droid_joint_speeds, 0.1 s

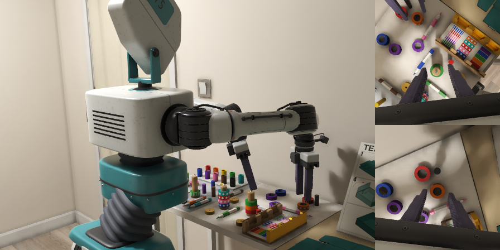R joints 90 28 -106 63 -82 75 -116, 585 -223 55, 0 0 -100, -50 -87 0, 52. L joints 88 0 -93 94 -104 78 -129, 411 -126 119, 20 -18 -96, -70 -72 0, 52. Torso joints 319. Base. Camera -676 -1018 618, 65 73 -20, 74 -67 -4

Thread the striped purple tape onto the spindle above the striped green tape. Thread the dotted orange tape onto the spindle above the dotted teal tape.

[0.01, 0.01, 0.00, 0.03, -0.01, 0.00, 0.02, 0.59, -0.14, 0.21, -0.02, -0.22, -0.22, -0.56, -0.80, 0.59, 0.000, 0.000, 0.000, 0.00]
